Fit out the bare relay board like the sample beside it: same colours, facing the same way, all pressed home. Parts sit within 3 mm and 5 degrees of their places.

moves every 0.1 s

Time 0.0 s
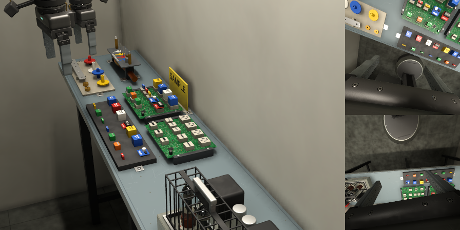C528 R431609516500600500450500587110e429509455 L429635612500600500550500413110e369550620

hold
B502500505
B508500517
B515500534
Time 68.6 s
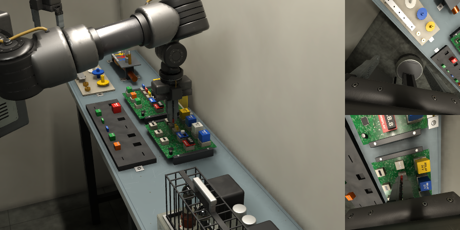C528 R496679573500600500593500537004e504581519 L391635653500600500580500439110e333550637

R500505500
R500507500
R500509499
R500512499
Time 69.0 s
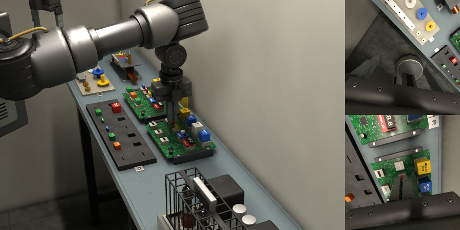C528 R496679573501600500593499537004e504582520 L391634653500600500580500439110e333550637

R500515499
R500519499
R500521499
R500520500
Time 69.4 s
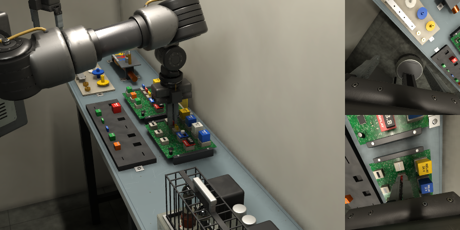C528 R496681573501600500593499536004e504583520 L391634652500600500580500439110e333550637

hold
R500512500
R500506499
R500502500
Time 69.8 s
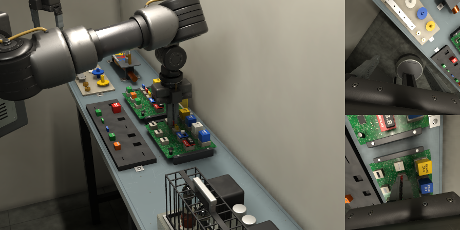C528 R496681573500600500593500537004e504583520 L391635653500600500580500439110e333550637

R500499500
R499498500
hold
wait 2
R499498500500500500512
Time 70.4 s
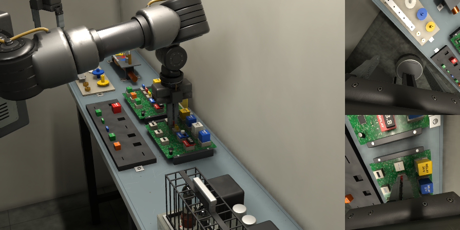C528 R496681573500600500593500537004e504583520 L392634653500600500580500439110e333550637

hold
hold
hold
R500496499
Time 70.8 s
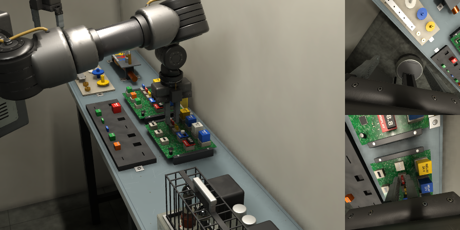C528 R496680573500600500593500537016e504583520 L391634653500600500580500439110e333550637

R501489499
R494482500
R482480499
R466484499500500500507e494486506
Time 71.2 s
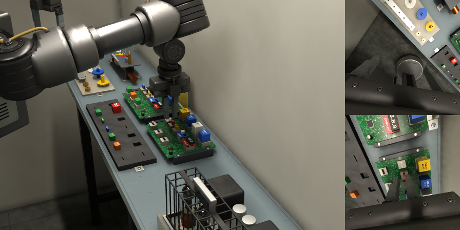C528 R493675573500600500593500536016e504579519 L392635653500600500580500439110e333550637

R452493499
R444499499
R441502499
R441502499
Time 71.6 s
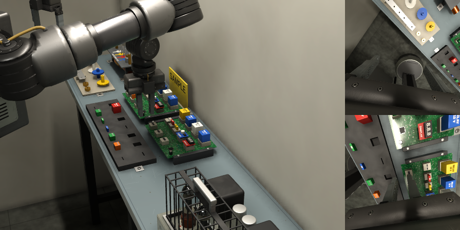C528 R474673573500600500593500537023e500577525 L391635653500600500580500439110e333550637

R441502499
R444504499
R448509499
R461514499
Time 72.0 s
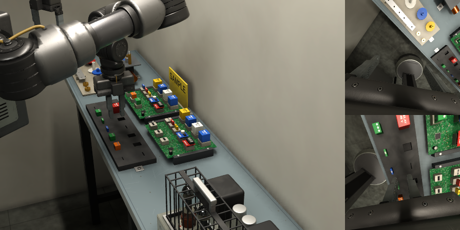C528 R452675574500600500593500536023e492580536 L391634653500600500580500439110e333550637

R478519499
R492516499
R499509499
hold
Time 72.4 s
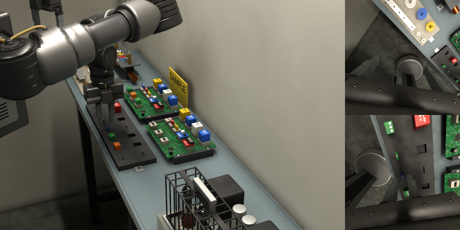C528 R446680573500600500593500536023e489584540 L392635653500600500580500439110e333550637

hold
hold
R500504500
R500509500
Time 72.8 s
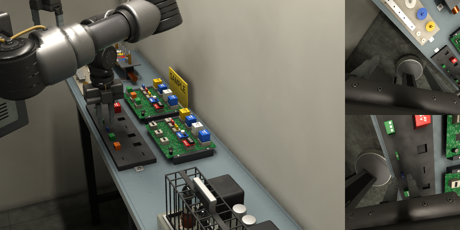C528 R446681573500600500593500536023e489585540 L391635653500600500580500439110e333550637

R500512500
R500511500e497505503
R500509500
R500505500
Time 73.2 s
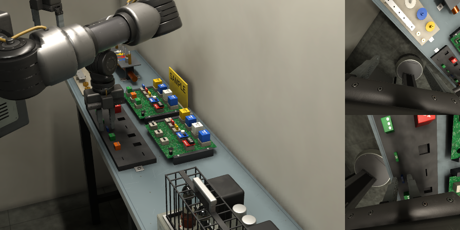C528 R446685573500600500593500537023e489587541 L391635653500600500580500439110e333550637

R500502500
hold
R500500500500500500477
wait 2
R500500500
hold
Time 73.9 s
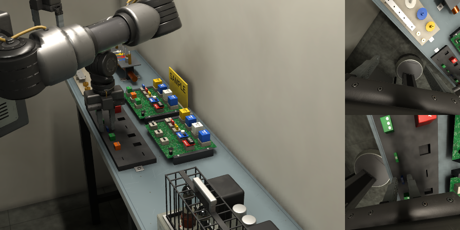C528 R446686574500600500593500537023e489587541 L391635653500600500580500439110e333550637

hold
hold
hold
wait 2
R500492500
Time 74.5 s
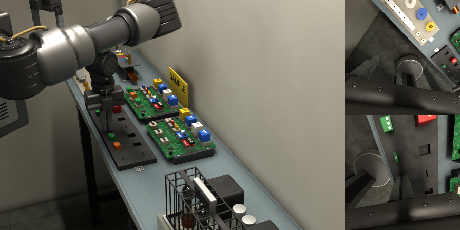C528 R446686574500600500593500537004e489587541 L391635653500600500580500439110e333550637

R501482500
R507469501
R516464502
R532471505
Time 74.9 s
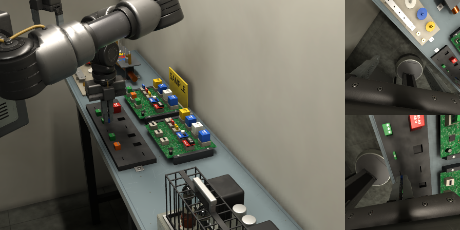C528 R449676574500600500593500537004e491580538 L391635653500600500580500439110e333550637

R547485508
R558496510
R561500511
R560500511
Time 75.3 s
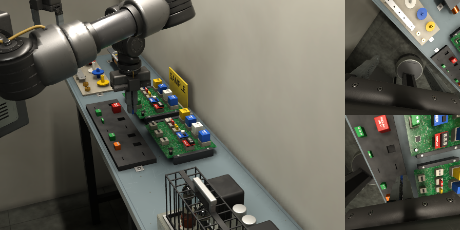C528 R469672577499600500593501537004e497577529 L392635653500600500580500439110e333550637

R558500510
R553502510
R546507508
R529513505
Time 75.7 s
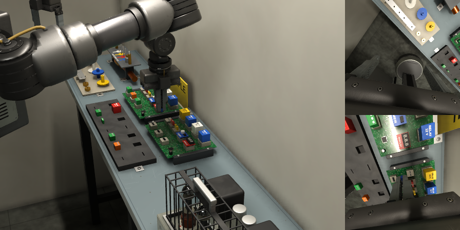C528 R489673580499600500593501537004e500579526 L391634653500600500580500439110e333550637

R514517502
R503513501
hold
hold
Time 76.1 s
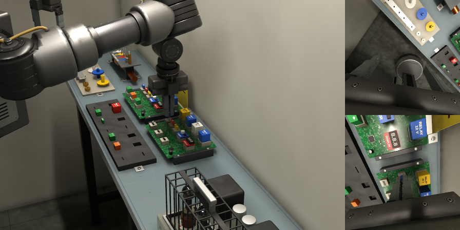C528 R493678581500600500593500537004e500582526 L391635653500600500580500439110e333550637

hold
hold
R499501499
R499503499
R499504499
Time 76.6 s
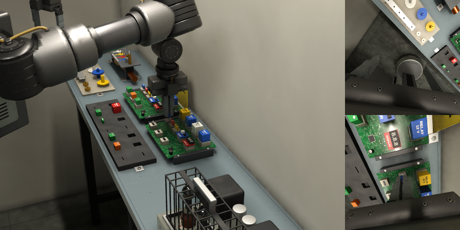C528 R493678581500600500593500537004e500582526 L391635653500600500580500439110e333550637

R500505500e500500500
R499507499e498501503
R499509499
R499512499
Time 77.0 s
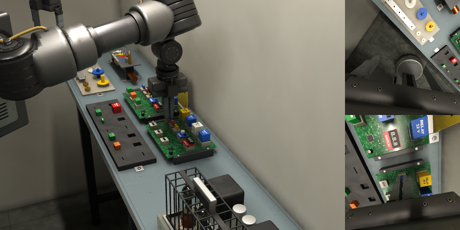C528 R493679581500600500593499536004e500582527 L391634653500600500580500439110e333550637

R499515499
R499518499
R499521499
R499520499
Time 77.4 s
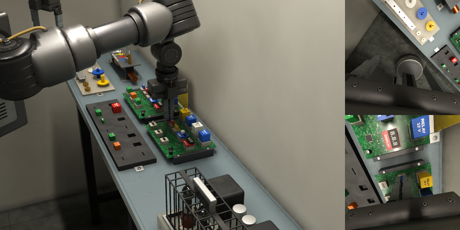C528 R493681581501600501593499536004e500583527 L391634653500600500580500439110e333550637

R499517499
R499512499
R499506499
R499502499
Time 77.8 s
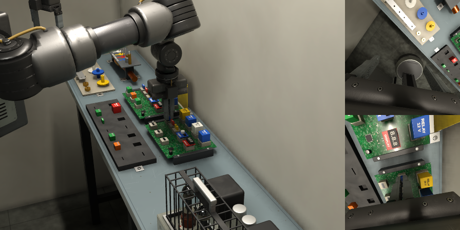C528 R493681581501600501593499536004e500583527 L391635653500600500580500439110e333550637

R499499499
R499498499
hold
hold
R499498500500500500512
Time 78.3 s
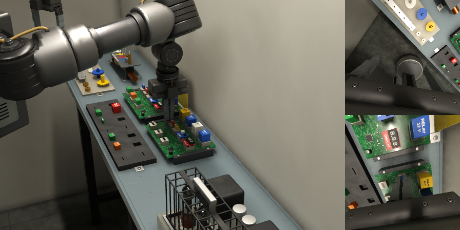C528 R493681581500600500593500537004e500583527 L392635653500600500580500439110e333550637

hold
hold
hold
R500496500
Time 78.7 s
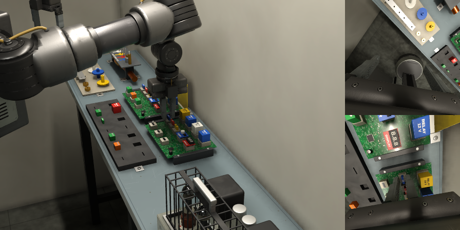C528 R493680581500600500593500537016e500583527 L391634653500600500580500439110e333550637

R500490500
R495483497
R486480493
R474483487500500500514
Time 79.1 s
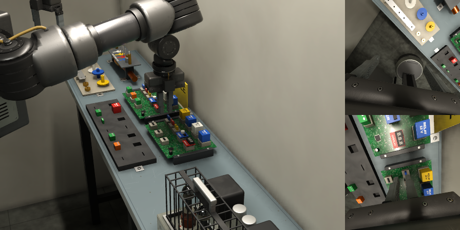C528 R490674579500600500593500537016e500579525 L392635653500600500580500439110e333550637

R463492480
R455498476
R452502475
R450502475
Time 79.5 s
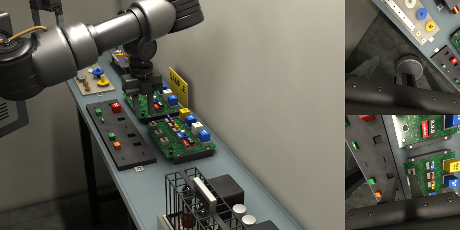C528 R473673571500600500593500536030e501578523 L392635653500600500580500439110e333550637

R450502475e493498510
R452504476
R457508478
R467512483
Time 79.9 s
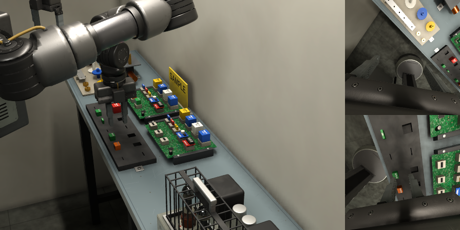C528 R455675562500600500593500536030e498578528 L391634653500600500580500439110e333550637

R481516490
R493514496
R499508499
hold
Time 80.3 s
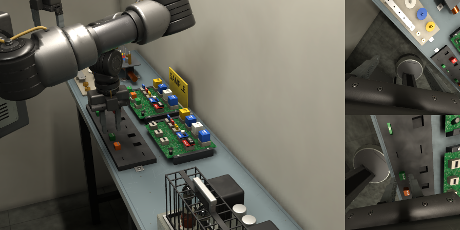C528 R451679561500600500593500537030e497582531 L392635653500600500580500439110e333550637

hold
hold
R500505500
R500511500
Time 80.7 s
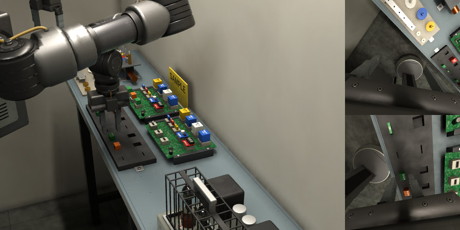C528 R451680561500600500593500536030e497583531 L391635653500600500580500439110e333550637

R500514500
R500513500
R500509500
R500506500
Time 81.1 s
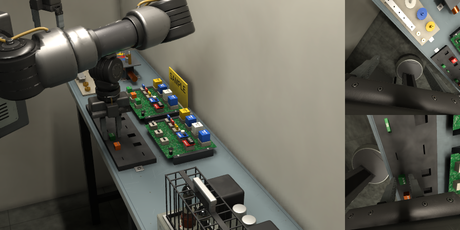C528 R451685561500600500593500537030e497587532 L391635653500600500580500439110e333550637

hold
hold
hold
R499500499500500500470
hold
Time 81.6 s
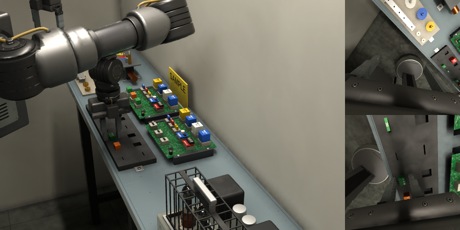C528 R451685561500600500593500537030e497588532 L391635653500600500580500439110e333550637

R500500500
hold
R500500500
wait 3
R500493500
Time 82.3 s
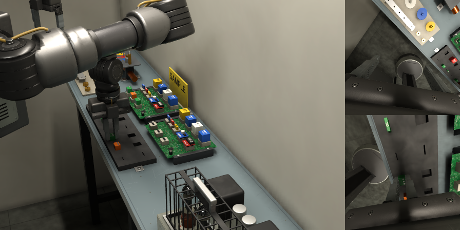C528 R451685561500600500593500537015e497588532 L391635653500600500580500439110e333550637

R501485500
R504472499
R510465497
R524470494
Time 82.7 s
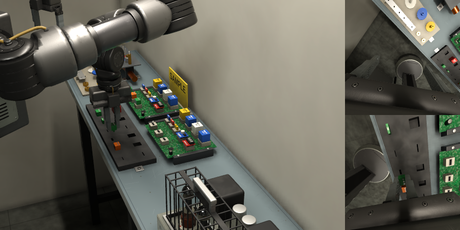C528 R454675560500600500593500537015e498581529 L391635653500600500580500439110e333550637

R538482491e519483467
R549493489e522491461
R553498489
R554500489
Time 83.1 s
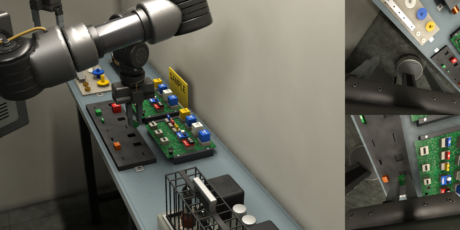C528 R472672556499600500593500537015e505576515 L392635653500600500580500439110e333550637

R553500489
R547504490
R537509492
R522514495
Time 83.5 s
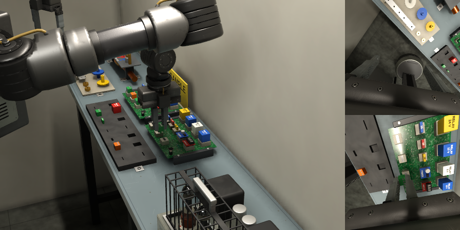C528 R489674552500600500593500537015e511578502 L391634653500600500580500439110e333550637

R510515498
R502511500
hold
hold
hold
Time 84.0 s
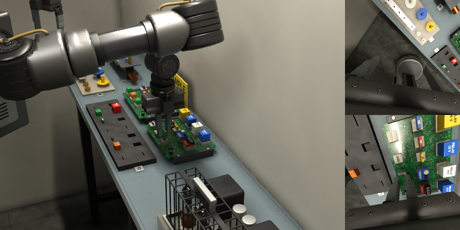C528 R490677552500600500593500537015e511581502 L391635653500600500580500439110e333550637

R500502500
R500503500
R500505500
R500505500
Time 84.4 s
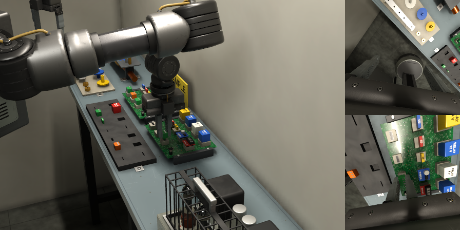C528 R490679552500600500593500537015e511582502 L391635653500600500580500439110e333550637

R499507499
R499508499
R499511499
R499514499
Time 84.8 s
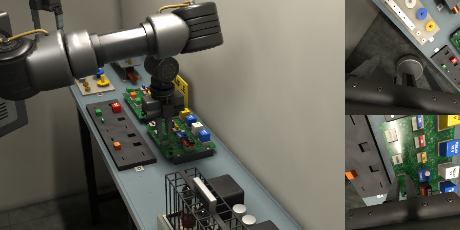C528 R490680552501600500593499536015e511583502 L391634653500600500580500439110e333550637

R499515500
R499515500
R499516499
hold
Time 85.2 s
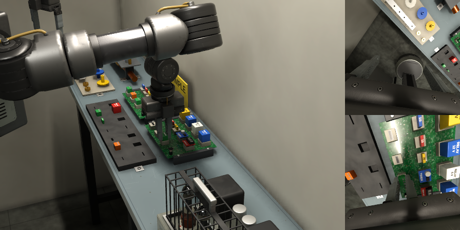C528 R490681552501600501593499536015e511583502 L391634652500600500580500439110e334550637

R500511499e499502503
R500506499
R499502499
R499499500
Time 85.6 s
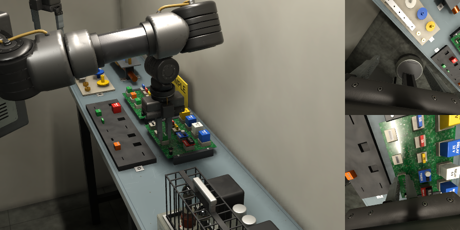C528 R490680552500600501593499536015e511582502 L391635653500600500580500439110e333550637

R499498500
hold
hold
hold
R499498500500500500510
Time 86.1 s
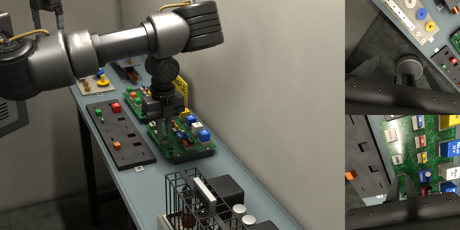C528 R490680552500600500593500537015e511582503 L392634653500600500580500439110e333550637

hold
hold
hold
R501500499
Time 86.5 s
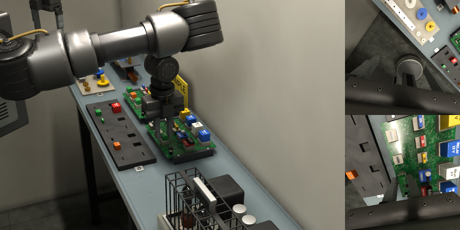C528 R490680552500600500593500537025e511582503 L391634653500600500580500439110e333550637

R501494499
R499487499
R490481499
R480481498500500500505
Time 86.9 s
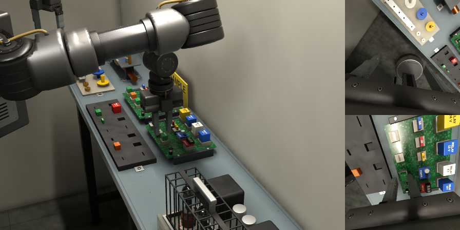C528 R488675551500600500593500536025e511579502 L392635653500600500580500439110e333550637

R465487496
R454495494
R448501493
R448504493
